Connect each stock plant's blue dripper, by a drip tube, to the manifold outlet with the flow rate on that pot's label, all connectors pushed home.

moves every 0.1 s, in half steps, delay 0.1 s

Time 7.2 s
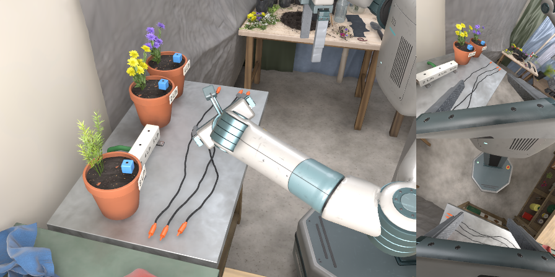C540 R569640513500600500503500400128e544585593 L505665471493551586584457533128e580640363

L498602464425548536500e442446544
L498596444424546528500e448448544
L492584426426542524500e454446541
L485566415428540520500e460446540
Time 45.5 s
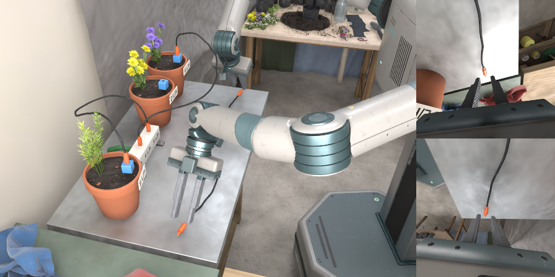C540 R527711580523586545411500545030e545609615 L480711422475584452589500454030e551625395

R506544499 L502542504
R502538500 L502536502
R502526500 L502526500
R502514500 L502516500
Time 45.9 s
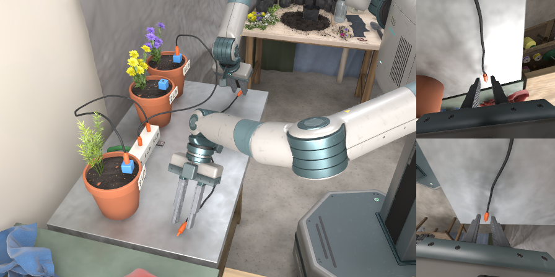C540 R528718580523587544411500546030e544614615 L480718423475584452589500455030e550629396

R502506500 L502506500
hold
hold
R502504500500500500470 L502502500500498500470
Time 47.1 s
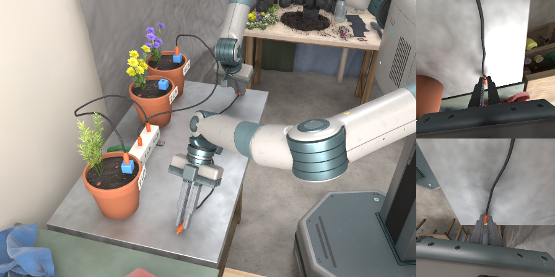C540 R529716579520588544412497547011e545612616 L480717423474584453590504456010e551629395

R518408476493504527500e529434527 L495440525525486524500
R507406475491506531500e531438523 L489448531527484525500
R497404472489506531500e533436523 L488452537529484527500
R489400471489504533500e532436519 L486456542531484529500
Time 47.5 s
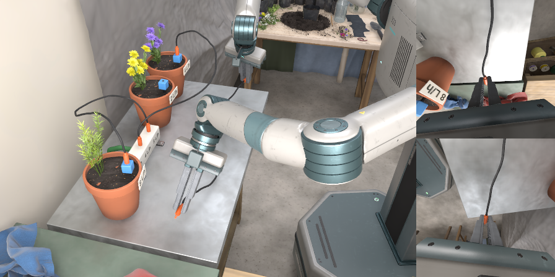C540 R532700575506592539414485549011e551600622 L479705427465586463591522466010e555624389

R483398470489504533500e532440515 L487458546533486529500
R475398470487504533500e534444515 L487462548533486527500
R467400471487504531500e531452513 L485466552535486525500
R461402470485502534500e531454511 L482468554535486525500
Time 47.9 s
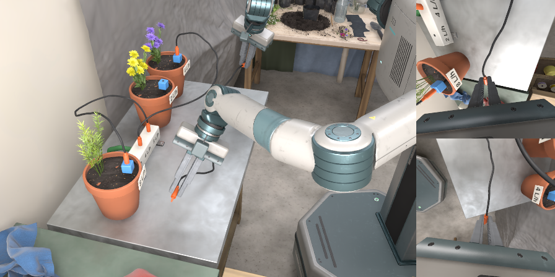C540 R529682570487594532421471553011e557588625 L476698435453585476588543481010e558624384

R457406470485502534500e529460509 L482470556537486524500
R453410469485502534500e525466509 L480470556537486524500
R450414467483500532500e521476506 L480474556537488522500
R446420465483500532500e517480506 L478476557539488522500
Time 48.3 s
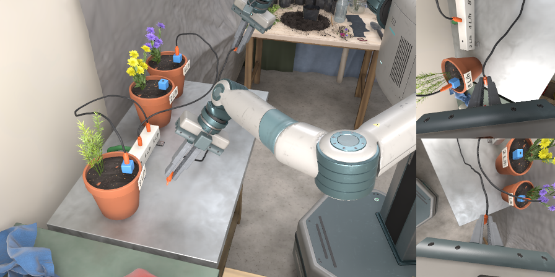C540 R521664564468592524429460558011e563580627 L473692445442581490581558501010e559627382

R444430466481500532500e515488508 L478478557538488520500
R440438466479500530500e509498509 L478478557540488520500
R438450464479498530500e503508510 L476480557540488518500
R436462464477498529500e497516510 L476484555540488516500
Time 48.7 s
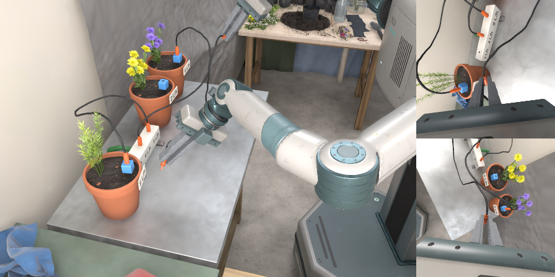C540 R510651558450586514437454563011e566577629 L468688456433574504572565523010e560632382

R434476465477498529500e491526509 L473488551540486514500
R432486465475498529500e487536511 L471488549541486512500
R430498465473498527500e483546512 L469490547543486512500
R428508465470498523500e481554512 L468494544543486510500
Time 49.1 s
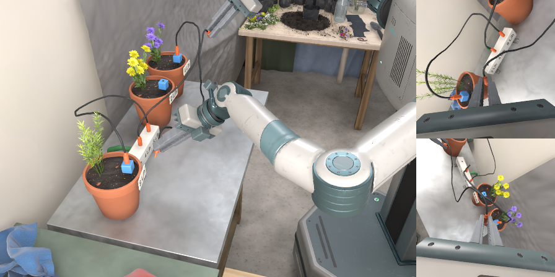C540 R498646551436577502445453569011e565580631 L463686465426565515564562545010e559640384

R428518469470498521500e479562514 L466498538541486508500
R429526471468498519500e479570514 L465500534541486504500
R431532473468498517500 L463502528542484502500
R433536473465500514500 L462506524542482500500
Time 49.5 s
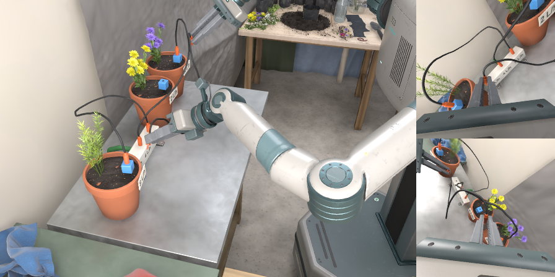C540 R484649546426567488451459577011e562590633 L456686473421557524556550566010e559648387

R437540476465502512500 L462512518540480496500
R442544480465504508500 L461516514538478494500
R448546483464504506500e487578507 L463520508537476490500
R454546485464504502500e488574503 L466522506535476488500
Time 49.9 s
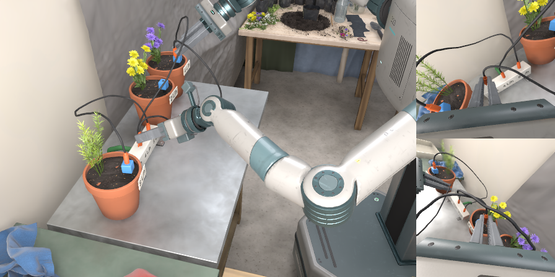C540 R472656541422557475454474585011e559605635 L449688477419552529548529583010e558657392

R462544486468506499500e488566497 L472526503531476489500
R471544489472506497500e490560497 L480530500525478487500
R483540492477506496500e494550499 L488532497519482490500
R494536497482506498500 L493532495515486490500
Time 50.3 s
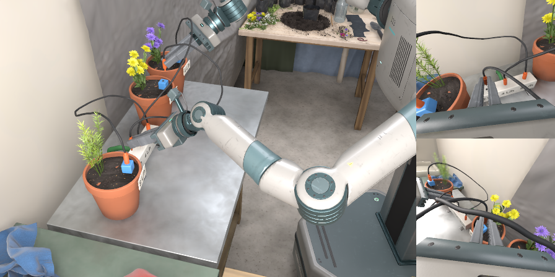C540 R464665539421551467457492590011e557617635 L443693477419553527536508593010e557663398

R500522500 L500524496
hold
L502498500500498500500
R504498500
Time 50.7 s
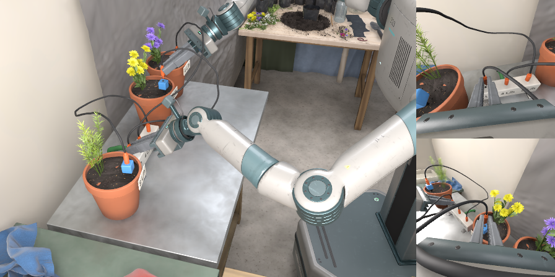C540 R462670538421549465459500591011e557623636 L442698477420554526531500595010e557667400

hold
hold
hold
hold
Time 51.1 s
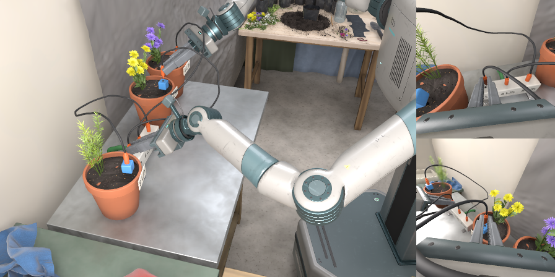C540 R463670538421549465459500591011e557623636 L442698477420554525530500595010e557667400

R504496498 L504496498
hold
hold
hold
L502498500
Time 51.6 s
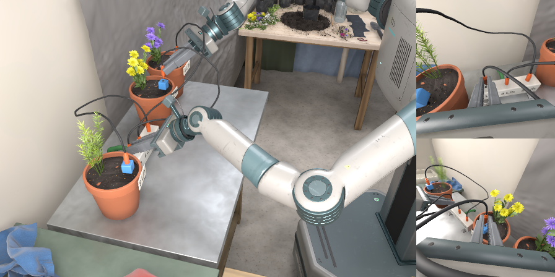C540 R463670538421549465459500591011e557623636 L442698477420554525530500595010e557667400

R502500500
R498506500500498498500 L500504496
R494512503 L499510494500502500500
R496514502 L499514494
R498514500 L500514496
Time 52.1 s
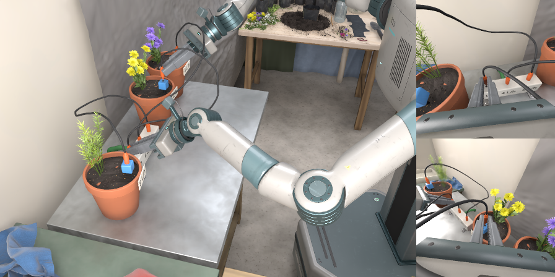C540 R462672539421550464459500591011e557623636 L442699476420554525531500595010e557667400

R502514500 L502516498
R502518500500500498500 L504520498500500498500
R502528500500502496500 L504530498500498496500e501504508
R502538500499502492500 L504544496499498492500
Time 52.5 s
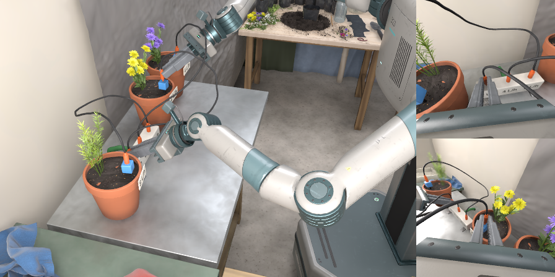C540 R462674539421550464459500591011e557625636 L442701476420554526531500595010e558669400

R502548500501502490500 L504556496499498488500
R500560500503502488500e488512485 L503570494499498486500
R500562500503502488500e488506485 L503576494496496484500
R500564500503502486500e491504489 L503574494
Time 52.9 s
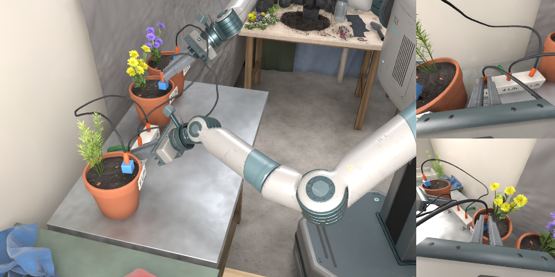C540 R462676539421550465460501592011e556627635 L442704476420554526530499595011e558669401

Re493508491
R500560500 L503570494
R500542498503498488500 L502546496497502488500
R500524498503496494500 L502524498497502494500
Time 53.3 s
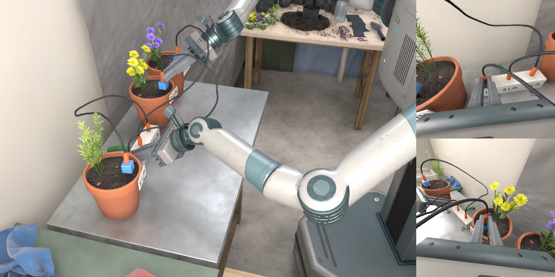C540 R462677539420549465460501592011e556628634 L442705476420554525529499596011e558670402

R500510496502496496500 L500506500498502496500
R500498496502498498500 L500492500498502500500
R500496496502498500500e498488498 L500490500
hold
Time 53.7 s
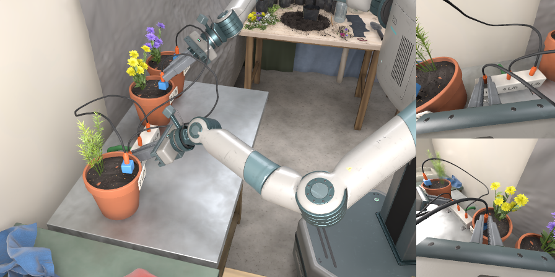C540 R462677539421550464459500591011e557628636 L442705476420554526531500595011e558670401

hold
hold
R500496496500500502519 L500490500500500504519
hold
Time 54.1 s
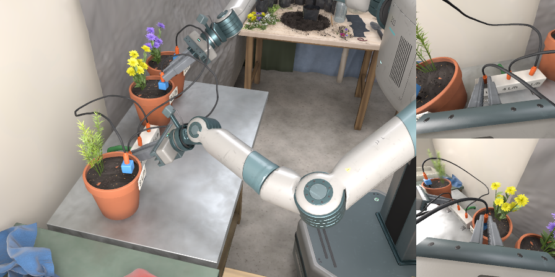C540 R462677539421550464458500591011e557626636 L442705476420555526531500595011e558670401

L502494500
hold
R506498501 L506498499
R521496508 L521490494
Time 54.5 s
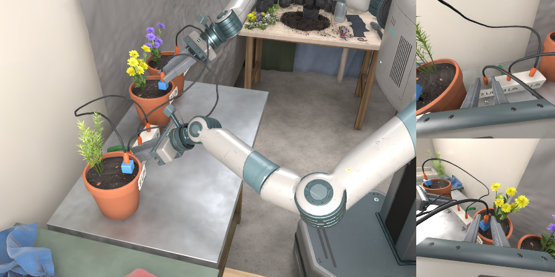C540 R462676538421549464458500591030e557627635 L441703476419553526531501595030e559670401

R540494516 L541480488
R561492526 L556468482e522490456
R578490534e543498548 L566464479
R591488541e552494553 L572462476
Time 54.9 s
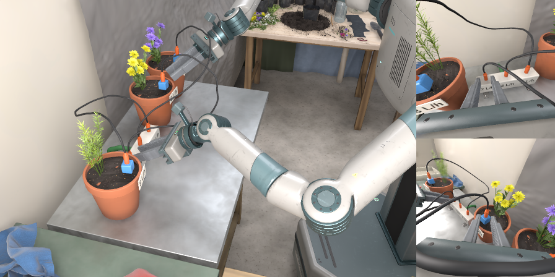C540 R469676542421549464458500591030e560627639 L449700473419553526531501595030e561670396

R597488544e560498558 L574462476
R603490546e567498559 L570464477
R603490548 L564468479
R601488546 L543478487
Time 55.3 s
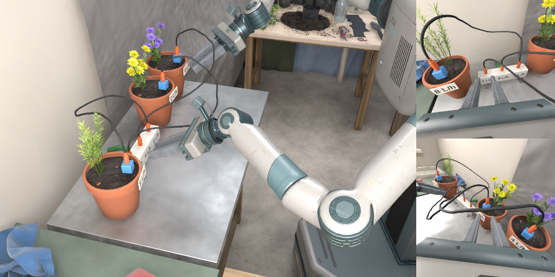C540 R487673550421549464459500591030e571627650 L461693469419553526531501595030e567667386

R597490542
R584492537
R567492529e554496533
R540494518
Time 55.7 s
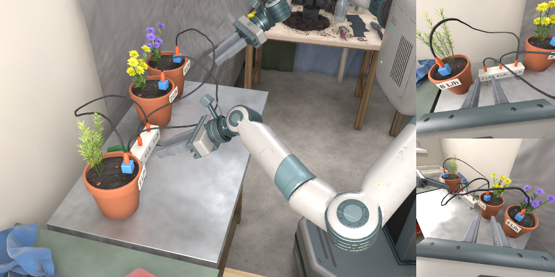C540 R504672558421549464459500591030e585627660 L465691468419553526531501595030e569666383

R519496506
R506500499500500498500
hold
hold
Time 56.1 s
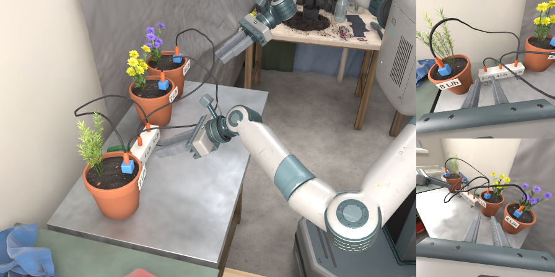C540 R507672559421550464458500591030e590626663 L465691468419553526531501595030e569666383

hold
hold
hold
hold
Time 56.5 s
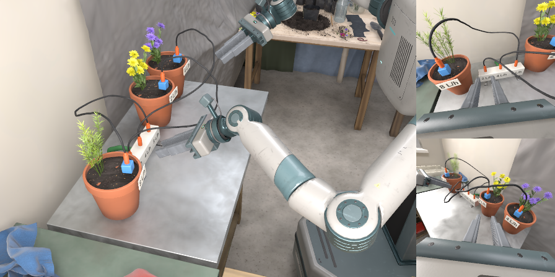C540 R507671559421550464458500591030e590626663 L465691468419553526531501595030e569666383

hold
hold
hold
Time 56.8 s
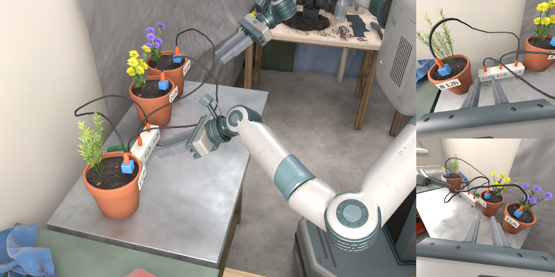C540 R507671559421550464458500591030e590626662 L465691468419553526531501595030e569666383

R502498500
done
